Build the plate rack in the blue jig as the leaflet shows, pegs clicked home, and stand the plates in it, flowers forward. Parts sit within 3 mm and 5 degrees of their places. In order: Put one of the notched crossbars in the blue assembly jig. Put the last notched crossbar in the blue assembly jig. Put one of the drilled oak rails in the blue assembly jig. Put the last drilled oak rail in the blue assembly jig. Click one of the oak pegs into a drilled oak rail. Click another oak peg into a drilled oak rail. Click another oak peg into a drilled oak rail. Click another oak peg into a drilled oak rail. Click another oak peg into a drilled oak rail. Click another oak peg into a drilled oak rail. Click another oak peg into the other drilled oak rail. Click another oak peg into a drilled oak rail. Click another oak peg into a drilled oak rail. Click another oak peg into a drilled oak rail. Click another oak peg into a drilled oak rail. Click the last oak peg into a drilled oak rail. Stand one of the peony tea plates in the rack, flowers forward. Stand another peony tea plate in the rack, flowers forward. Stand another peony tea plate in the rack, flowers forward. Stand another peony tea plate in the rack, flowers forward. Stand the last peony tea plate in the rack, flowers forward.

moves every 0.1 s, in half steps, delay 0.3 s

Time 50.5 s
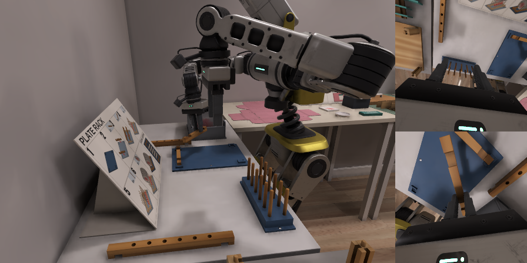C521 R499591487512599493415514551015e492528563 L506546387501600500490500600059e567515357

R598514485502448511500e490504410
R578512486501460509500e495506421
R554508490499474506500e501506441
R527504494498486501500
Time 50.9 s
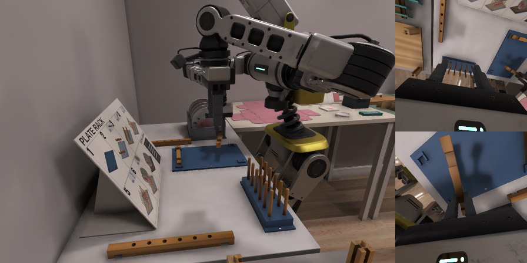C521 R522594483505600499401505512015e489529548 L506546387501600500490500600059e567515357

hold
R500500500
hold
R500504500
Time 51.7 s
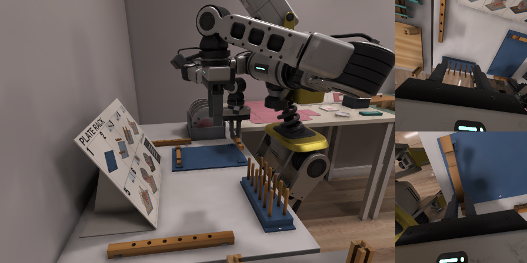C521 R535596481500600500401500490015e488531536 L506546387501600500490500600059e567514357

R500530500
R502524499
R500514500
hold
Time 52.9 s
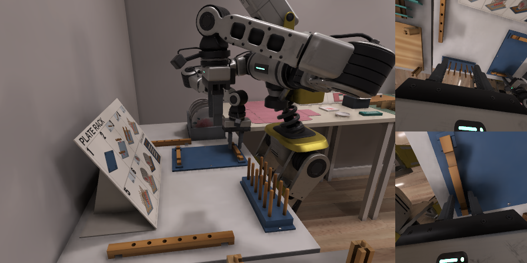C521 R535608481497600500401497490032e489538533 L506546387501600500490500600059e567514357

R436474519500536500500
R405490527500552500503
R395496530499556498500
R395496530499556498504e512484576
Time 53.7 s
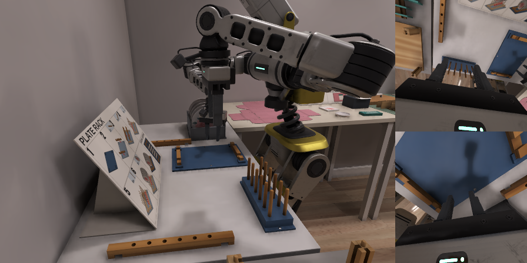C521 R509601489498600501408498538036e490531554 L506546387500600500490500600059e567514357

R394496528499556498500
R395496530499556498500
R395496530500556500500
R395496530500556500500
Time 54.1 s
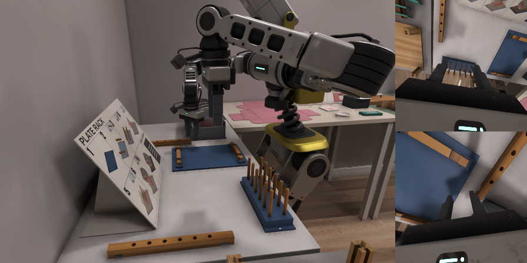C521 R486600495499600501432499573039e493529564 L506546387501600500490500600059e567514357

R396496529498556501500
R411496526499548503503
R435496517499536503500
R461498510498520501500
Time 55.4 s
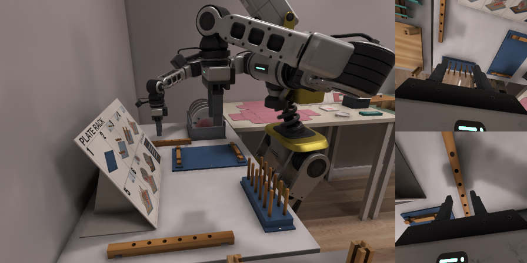C521 R451598505500600500490500600042e492530562 L506546387501600500490500600059e567514357

R500548500
R500542500
R500532500
R501518502
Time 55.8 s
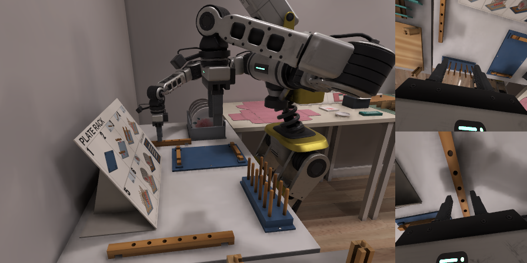C521 R451606505500600500490500600042e492533561 L506546387501600500490500600059e567514357

R500506500
hold
R500500500500500500460
R500500500500500500460
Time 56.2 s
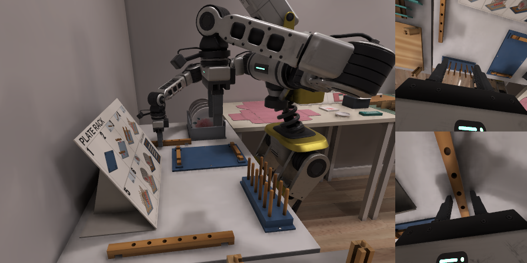C521 R451612505500600500490500599042e492537560 L506546387501600500490500600059e567514357

R500500500500500500473
hold
R500496500e498488501
R506480498e499480506
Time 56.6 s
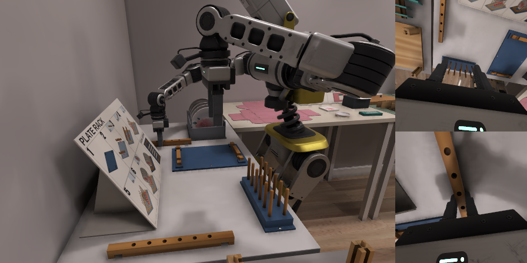C521 R451612505500600500490500599019e492537560 L506546387501600500490500600059e567514357

R517462493e501480512
R545462482
R574472470500500500500
R589476464
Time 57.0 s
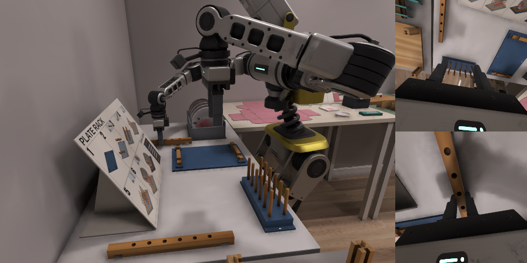C521 R452609504500600500490500600019e492535560 L506546387501600500490500600059e567515357

R592478465
R591480463
R589478464
R591478463
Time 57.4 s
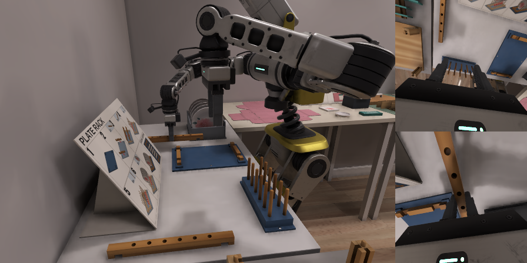C521 R467603498500600500490500600019e493532564 L506546387501600500490500600059e567515357

R591478463
R586478464
R581480467e490492463
R564486474e491490472
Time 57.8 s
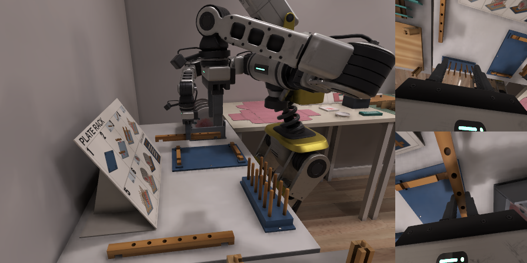C521 R487599491500600500490500600019e492530562 L506546387501600500490500600059e567515357

R542490484
R522496493
hold
hold
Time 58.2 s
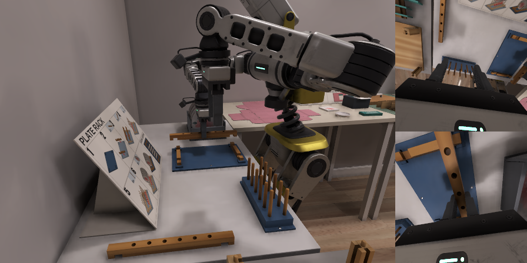C521 R502595484500600500490500600019e490529555 L506546387501600500490500600059e567514357

hold
R496514501
R494530502
R495540503
R497538502
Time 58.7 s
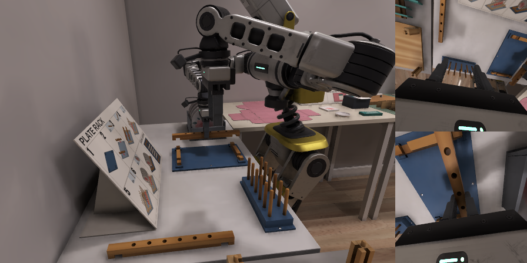C521 R504595484500600500490500600019e490529554 L506546387501600500490500600059e567514357

R498532501
R499524498
R499514496
R502504492
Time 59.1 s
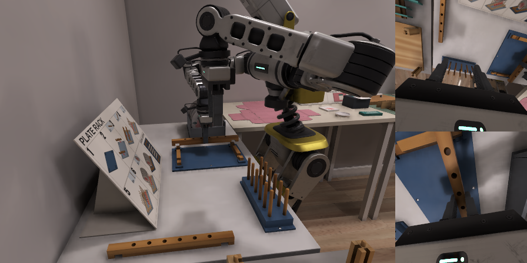C521 R503602484500600500490500599019e490533554 L506546387501600500490500600059e567514357

R502500492
R500500493
R499508498
R499518503
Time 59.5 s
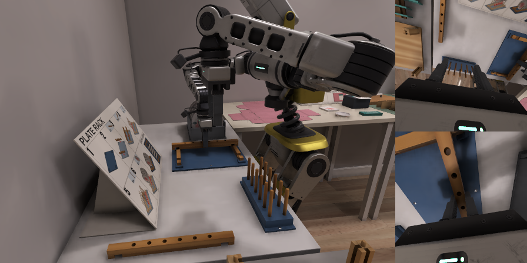C521 R503605484500600500490500600019e490535553 L506546387500600500490500600059e567514357

R505516504
R509504503
R514502503
R510502501
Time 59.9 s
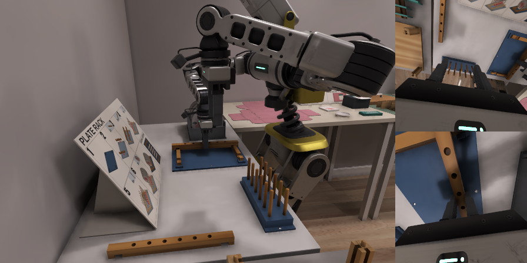C521 R503607483500600500490500599019e490536552 L506546387500600500490500600059e567514357

R506510501
R500516500
R501518502
R500506500
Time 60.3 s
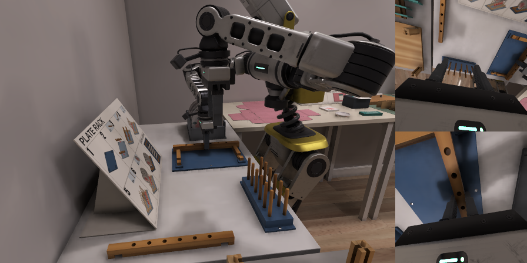C521 R504608484500600500490500600019e490536553 L506546387501600500490500600059e567514357

hold
hold
R500500500500500500517 L486516483
R500496500 L471536467500500500495
R500476500 L458556451
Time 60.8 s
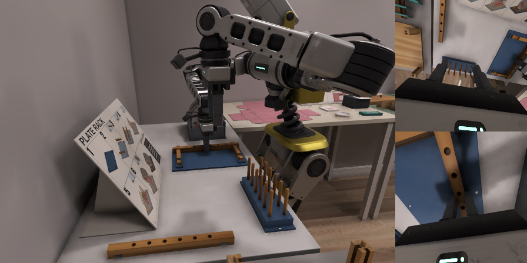C521 R504610484500600500490500600019e491538553 L506546387501600500490500600059e567514357

R498448501 L449564442501498502493
R495422511 L446570437
R491408523500500500503e501440531 L445570436498500501496
R483410540 L445572436
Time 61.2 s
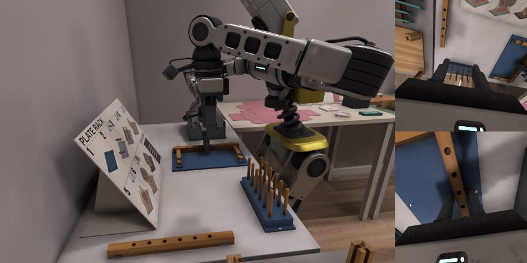C521 R504608484500600500490500600036e491537553 L501553381501600500490500600054e566516357

R476420557501500497503 L446572437498500501496
R470432571 L450578444
R467440580500500500503 L455586451
R466444583 L465594463e466524513
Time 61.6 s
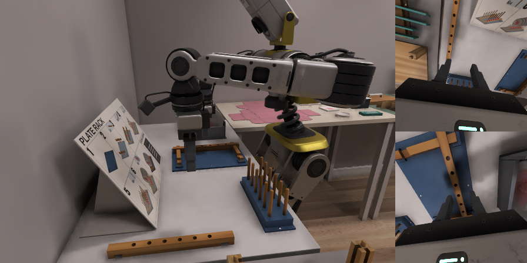C521 R502590489499600500490500600039e491526560 L489568368501600500490500599046e560520358

R465444584502500499504 L479596476
R466444583502500499500 L489578488
R465444581500500500503 L495554496
R466444583 L497526499
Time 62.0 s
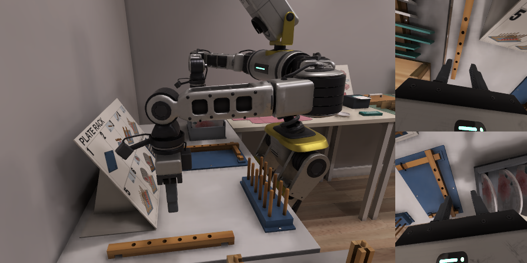C521 R495576505500600499490501599045e499519577 L480586357501600500490500599042e552525361

R465446584503502501503
R464444582
R465444581500500500503
R467446580500500500500
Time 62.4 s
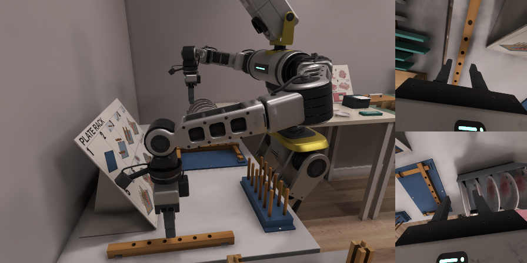C521 R488564523500600499490501599052e511517591 L479598356500600500490500599042e549529362

R469450576
R475460560
R483474540
R492488520e507492503
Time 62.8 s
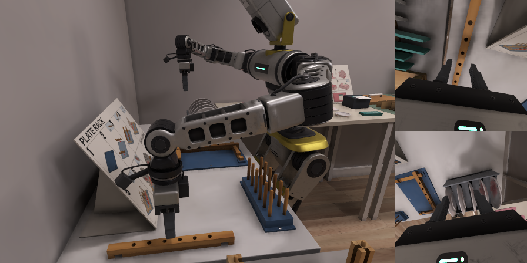C521 R480552540500600499490501600058e520516598 L479598356500600500490500599042e549529362

R496496505
hold
hold
L500520500
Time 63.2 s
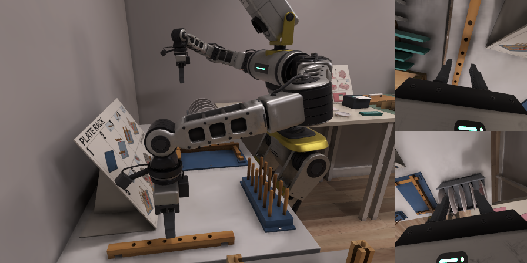C521 R477546550500600499491501600058e522515600 L479598356500600500490500599042e549529362

L500540500
L500550500
L500548500
L500542500
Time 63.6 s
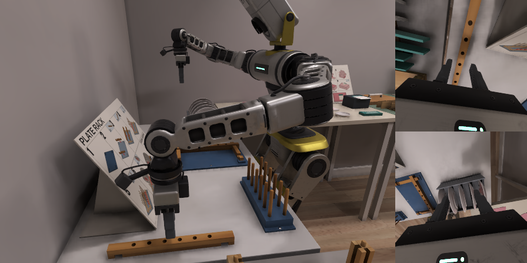C521 R476546550500600500491500600058e522515600 L479599356500600500490500599042e549530362

L500534500
L501518502
L501506502
hold
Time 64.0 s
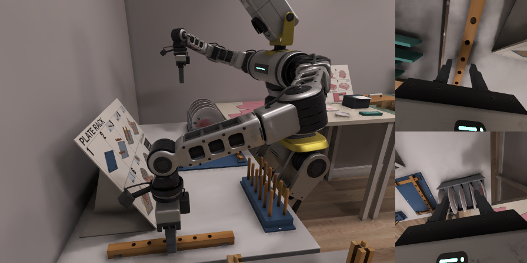C521 R476546550500600500491500600058e522515600 L479610356500600500490500599042e547534364

L500500500500500500460
L500500500500500500460
L500500500500500500460
hold
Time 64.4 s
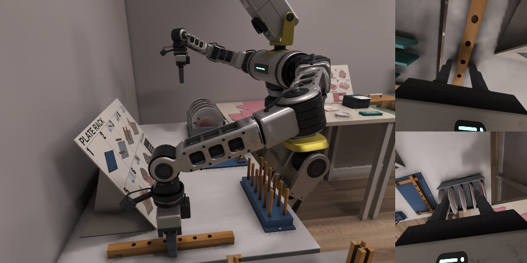C521 R476546550500600500491500600058e522515600 L479612356500600500490500599042e547535364

L500494500
L500470500
L500442500
L504414502
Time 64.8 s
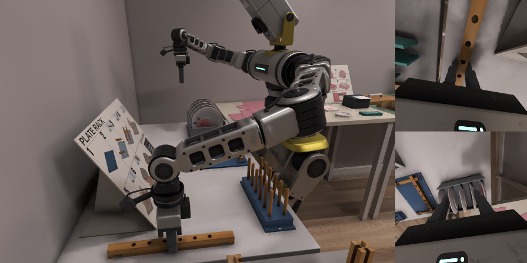C521 R476546550500600500491500600058e522515600 L479612356500600500490500599019e547535364

L513396506
L533396517
L552408528
L569426538e569472478
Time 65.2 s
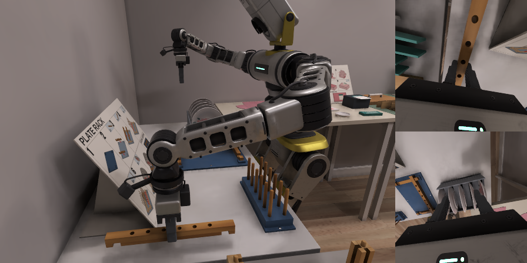C521 R476546550500600500491500600058e522515600 L479601356500600500490500599019e550531362

L578442551e573480480
L574462571e560490486
L561476587e540498492
L539492601e511498498
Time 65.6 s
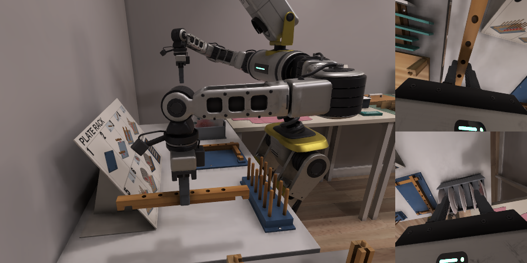C521 R476546550500600500491500600058e522514600 L489581361499600499490501599019e561524357

L523504610e485496503
L512514615
L508516615
L505516615
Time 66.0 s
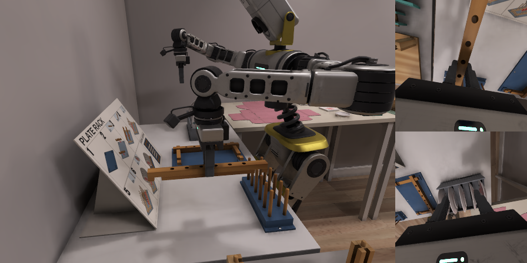C521 R477546550500600500491500600058e522515600 L502575378499600499490501599019e570522355

L504518613
L503518611
L503516611e419502537
L505516612e416500547
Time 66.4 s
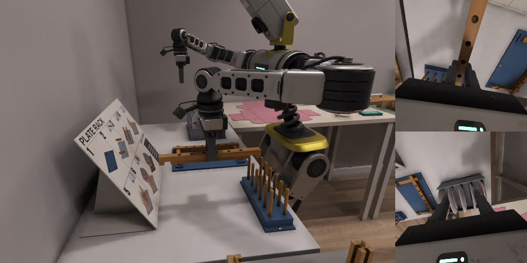C521 R476546550500600500491500600058e522515600 L504578400500600499490501599019e560522358

L505516612e416498554
L504516610
L504518610
L504526606
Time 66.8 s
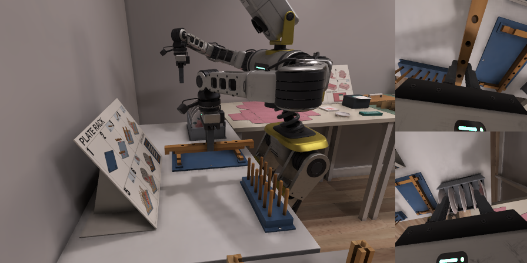C521 R476546550500600500491500600058e522514600 L505582427500600499490501599019e542523366

L503536594
L502540561
L501540526
L501526504
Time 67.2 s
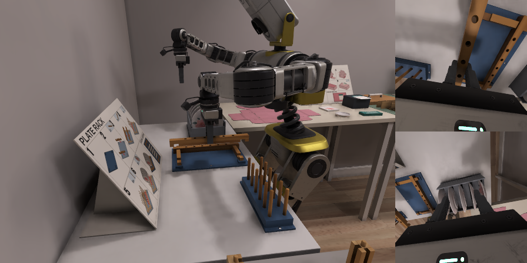C521 R476546550500600500491500600058e522515600 L506586448500600499490501599019e525525382

L500510500
hold
hold
L498514497
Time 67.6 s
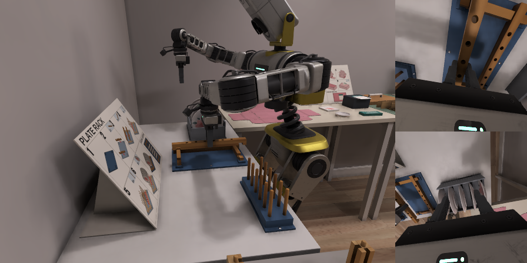C521 R476546550500600500491500600058e522515600 L506594459500600500490500599019e520529389

L498532497
L498540497
L496538498
L496532498
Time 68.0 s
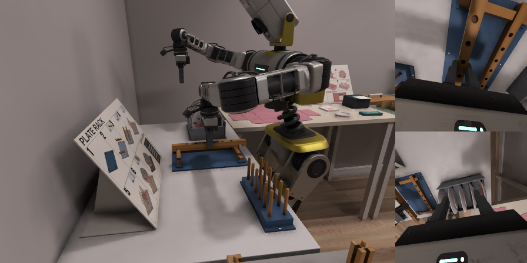C521 R476546550500600500491500600058e522515600 L506597459500600500490500599019e520530389

L498524501
L499512506
L501504509
L501500509
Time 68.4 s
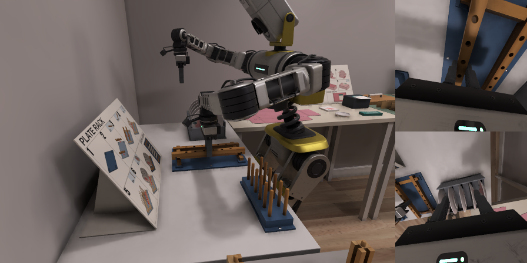C521 R476546550500600500491500600058e522515600 L505604458500600500490500599019e520535389

L499502506
L498510501
L501518497
L507516496502500499500
